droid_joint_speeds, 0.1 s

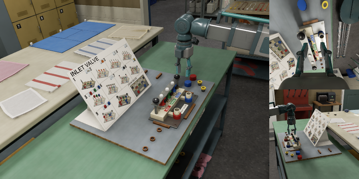R joints -3 97 65 65 0 -97 104, 635 31 171, 0 0 -100, -98 20 0, 39. Torso joints 632. Camera 289 938 709, 48 -69 -54, -85 -52 -9

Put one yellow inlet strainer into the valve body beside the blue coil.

[0.37, -0.13, -0.023, -0.023, 0.01, 0.11, -1.36, 0.59, 0.000]
